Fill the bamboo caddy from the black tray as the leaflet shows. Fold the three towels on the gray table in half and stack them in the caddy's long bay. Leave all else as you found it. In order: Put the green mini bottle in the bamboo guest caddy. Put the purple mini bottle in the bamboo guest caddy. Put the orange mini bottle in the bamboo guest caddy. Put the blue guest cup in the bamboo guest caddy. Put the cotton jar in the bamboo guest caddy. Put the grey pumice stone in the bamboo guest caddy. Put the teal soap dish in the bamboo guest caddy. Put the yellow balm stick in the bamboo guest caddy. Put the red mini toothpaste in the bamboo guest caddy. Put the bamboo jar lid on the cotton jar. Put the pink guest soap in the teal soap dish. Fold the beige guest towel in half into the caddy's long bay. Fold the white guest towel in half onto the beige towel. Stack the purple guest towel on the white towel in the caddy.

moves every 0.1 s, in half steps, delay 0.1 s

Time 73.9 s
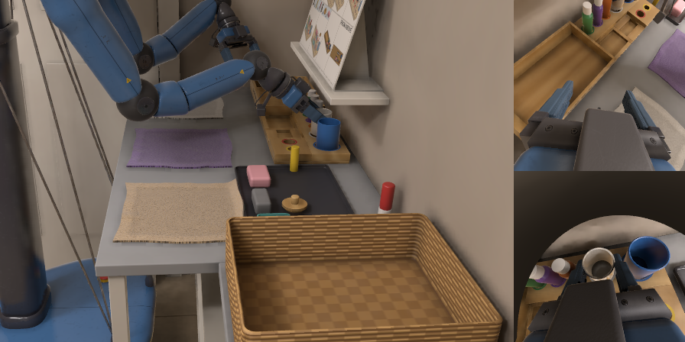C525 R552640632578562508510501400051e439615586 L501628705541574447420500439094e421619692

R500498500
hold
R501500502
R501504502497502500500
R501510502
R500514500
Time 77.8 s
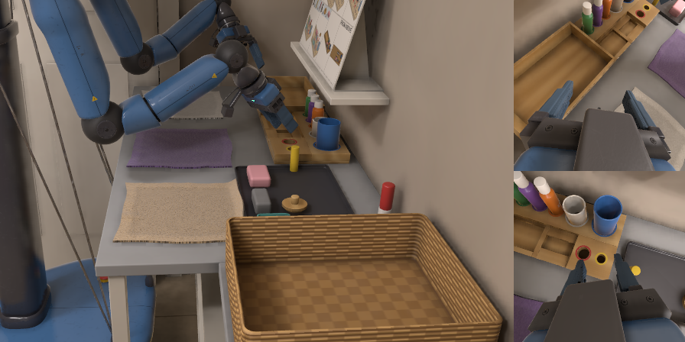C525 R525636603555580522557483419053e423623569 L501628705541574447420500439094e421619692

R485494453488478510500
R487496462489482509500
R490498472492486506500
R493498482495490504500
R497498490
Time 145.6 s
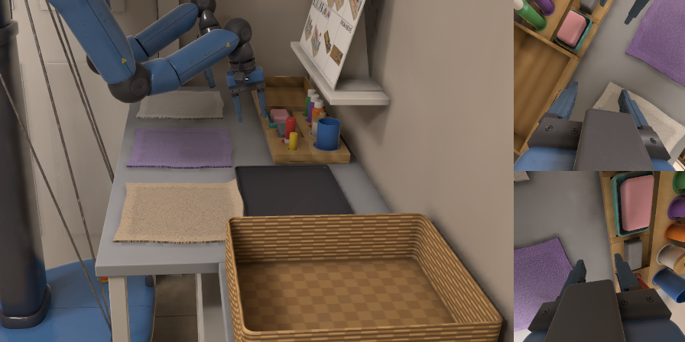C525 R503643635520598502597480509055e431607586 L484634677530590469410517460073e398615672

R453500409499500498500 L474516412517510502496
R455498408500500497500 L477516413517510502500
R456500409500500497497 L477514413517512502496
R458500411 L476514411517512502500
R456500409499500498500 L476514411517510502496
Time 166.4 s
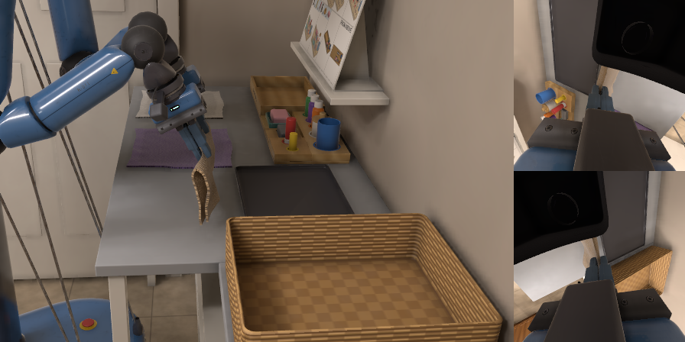C525 R482619519546589505588454508006e385604503 L479619550546589504412546492004e405604601

hold
hold
hold
hold
hold
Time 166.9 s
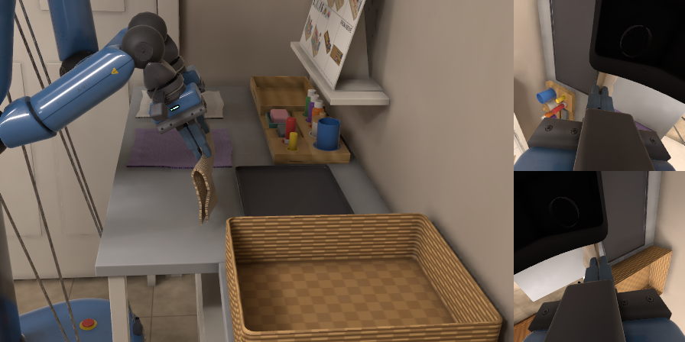C525 R482619519546589505588454508006e385604503 L479619550546589504412546492004e405604601

hold
hold
hold
hold
hold
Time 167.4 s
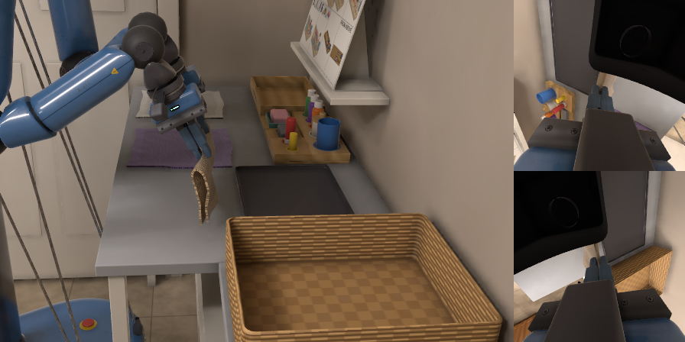C525 R482619519546589505588454508006e385604503 L479619550546589504412546492004e405604601

hold
hold
B500502500
B500508500
B500517500
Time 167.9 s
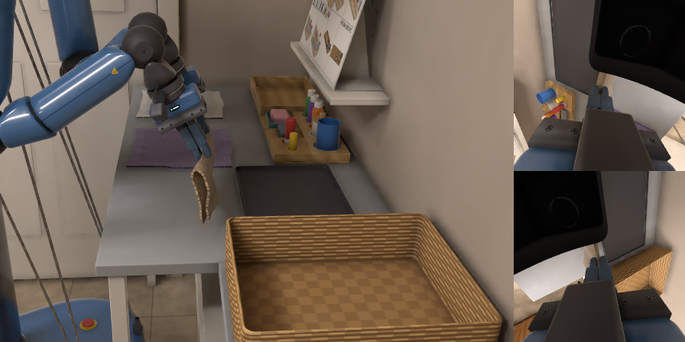C525 R482619520546589505588454508006e385604504 L479620551546589505412546492004e405604602

L499498506499500498500 B500526500
B500533500
R499498506497500500500 B500539501
B501546501
B501551500
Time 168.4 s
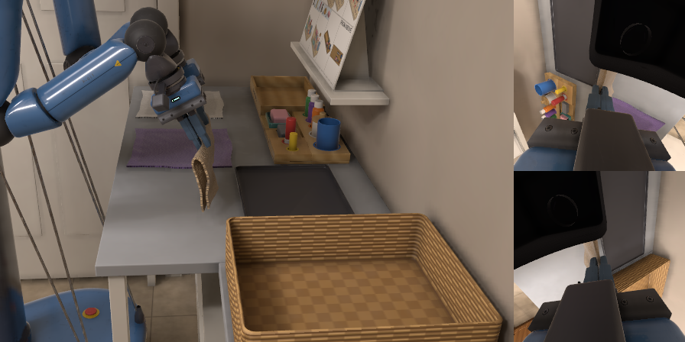C525 R480619537546589504588454509006e384604523 L478619568546589504412547492004e403604622

B500554500
B500557500
B501560500
B501561500
B500560501
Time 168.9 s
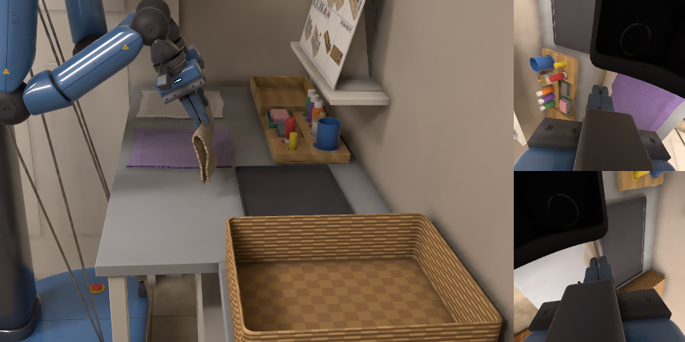C525 R478619568546589504588454509006e381604556 L475619600546588504412547492004e400604654

B500558501
B500556501
B500553500
B501549500
R500500500 B501543500
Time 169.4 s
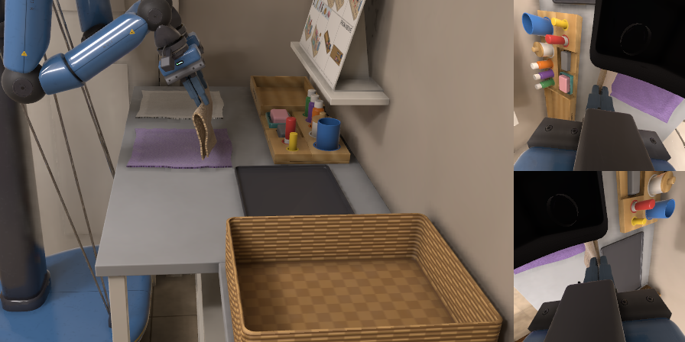C525 R475619600546589504588454509006e379604586 L472619631546589504412547491004e398604684

B500536500
B500529500
B500522500
B500514500
hold
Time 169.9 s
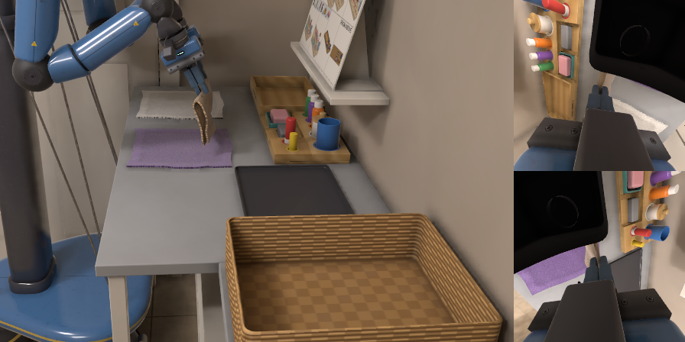C525 R474619618546589504588454509006e377604601 L471619649546589504412547491004e396604699

hold
hold
hold
hold
hold
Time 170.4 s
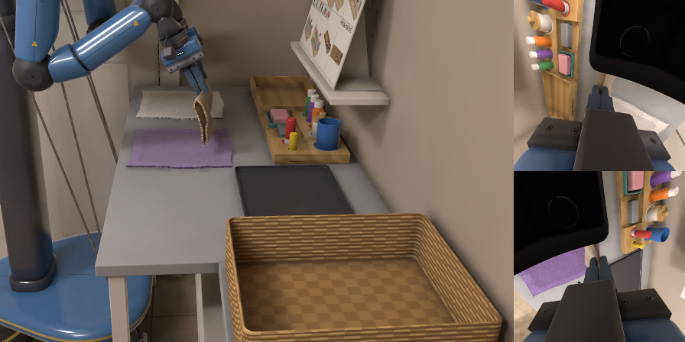C525 R474620617546589504588454509006e377604601 L471619648546589504412547491004e396604699

hold
hold
hold
hold
hold
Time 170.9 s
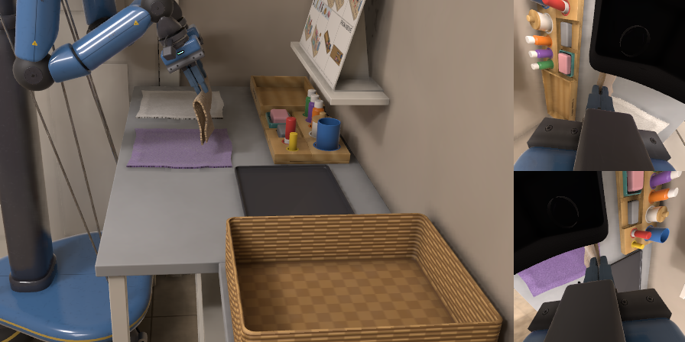C525 R474619618546589504588454509006e377604601 L471619649546589504412547491004e396604699

hold
hold
hold
hold
hold
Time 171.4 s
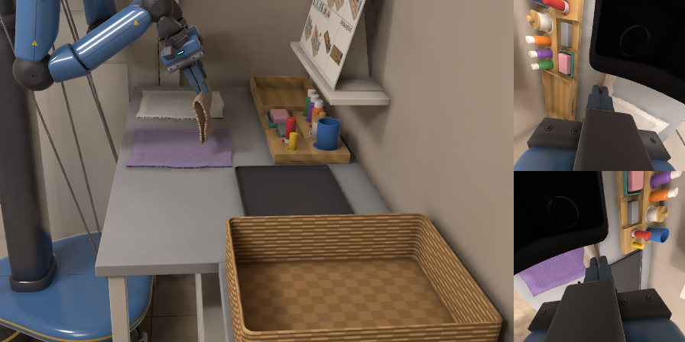C525 R474619618546589504588454509006e377604601 L471619649546589504412547491004e396604699

hold
hold
hold
hold
hold
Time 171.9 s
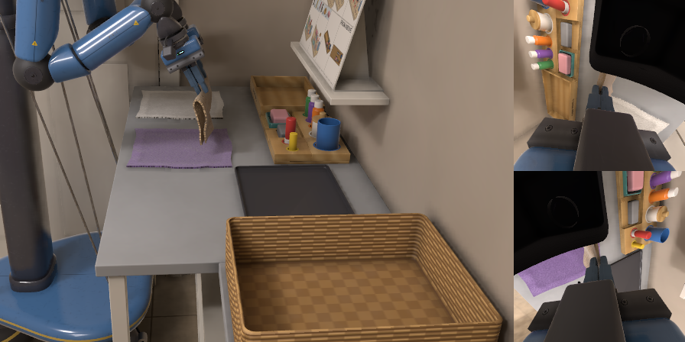C525 R474619618546589504588454509006e377604601 L471619649546589504412547491004e396604699

hold
hold
hold
hold
hold
hold
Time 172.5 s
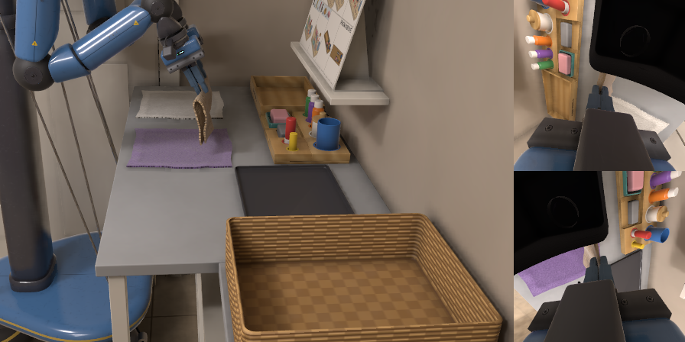C525 R474619618546589504588454509006e377604601 L471619649546589504412547491004e396604699

hold
hold
R501498520500500497500 L501498520500500497500
R504496543 L504496543
R506492567501500494500 L508494569501500494500
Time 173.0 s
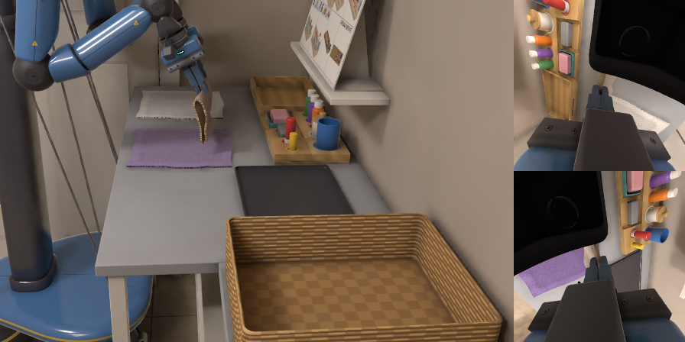C525 R474619619547588504588453509006e378604600 L471619650547588504412547491004e396604700

R509490586501500492500 L510492585501500492500
R509492593501500492500 L509490593502500490500
R509492593502500493500 L511490595502500490500
R509490593502500493500 L511492592501500492500
R509490593502500493500 L511492592502500493500
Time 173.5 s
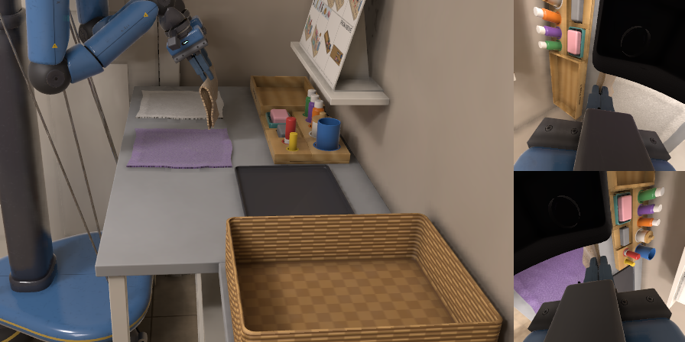C525 R477617645553585505584447508006e390605601 L474617676553585504416553492004e383606713

R511492592502500493495 L509490593504500492500
R511490592501500492500 L511490592502500490500
R517490590500500490500 L518490588501500489500
R528490588501500489500 L528490588503498487500
R539488585503500485500 L539488585503498485500
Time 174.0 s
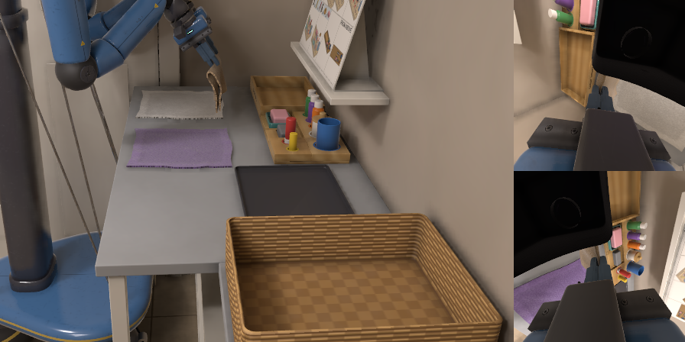C525 R481615670560580505580440507004e402605614 L478615701560580505420560493004e374605714

R548488580503500485500 L546488581502500483500
R555488574502498483500 L554488575503500482500
R563490567503498482500 L563490567503498482500
R576492549503500482500 L575492550503498482500
R588494531502500483500 L584494532502500483500
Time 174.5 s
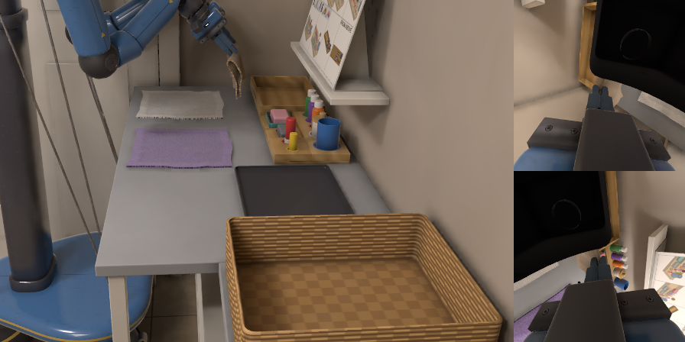C525 R495612691571570506570429506004e412601628 L493612722571570506430571494004e381606711

R581496519501500486500 L578496519501500486500
R566496511501500489500 L564496512501500489500
R548496507501500492500 L548496507501500492500
R532498505501500494500 L531496506501500494500
R516498500 L514498501
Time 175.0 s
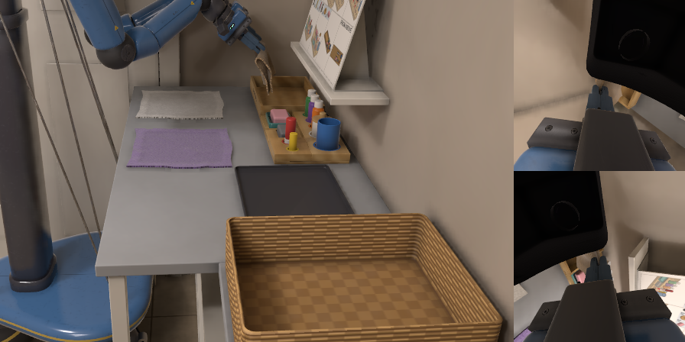C525 R513611696577563507563422505004e419597633 L511611726578562507438578495004e392605713

R504498499500500497500
hold
hold
hold
hold
